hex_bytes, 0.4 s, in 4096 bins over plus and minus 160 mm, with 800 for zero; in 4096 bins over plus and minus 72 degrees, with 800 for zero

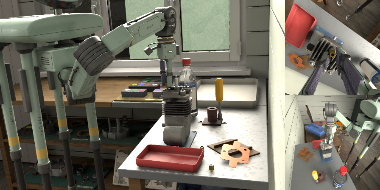R 76 302 1294, 0 100 0, -23 0 97, 19. Base. Camera 536, -2 26 97, 100 8 0

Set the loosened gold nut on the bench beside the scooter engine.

7FD8027FB8017FF7E1EC9800800800
